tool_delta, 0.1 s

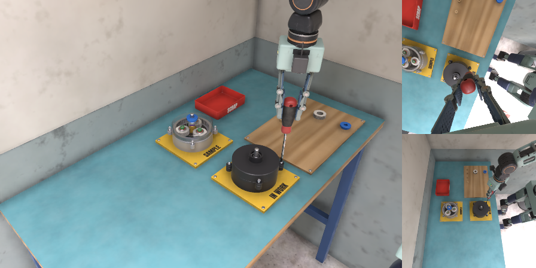R 218 488 745, -1 100 0, 98 1 -18, 32. Base. Camera 1583, -1 60 80, 100 1 0

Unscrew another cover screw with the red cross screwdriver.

R499499502500500441468
